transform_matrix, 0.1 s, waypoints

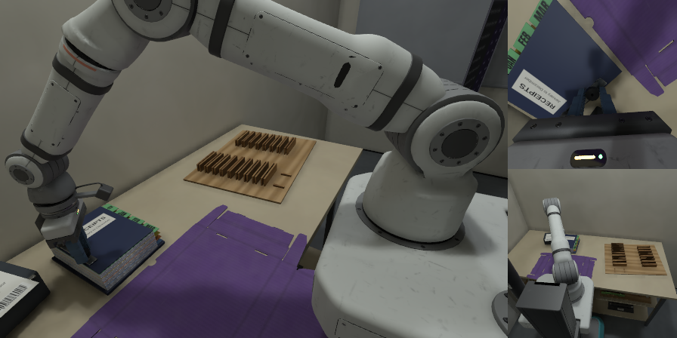R 659 241 88, 0 0 -100, -73 68 0, 27. Base. Camera 123 434 535, 40 -76 -51, -89 -45 -3
matrix: -0.682 -0.732 0.002 0.659 -0.732 0.682 0.003 0.241 -0.004 0.000 -1.000 0.088; gripper: 0.027
base: 0.000 0.000 0.000

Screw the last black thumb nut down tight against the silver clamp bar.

matrix: -0.677 -0.736 0.003 0.659 -0.736 0.677 0.003 0.241 -0.004 0.000 -1.000 0.088; gripper: 0.036
base: 0.001 0.000 0.000
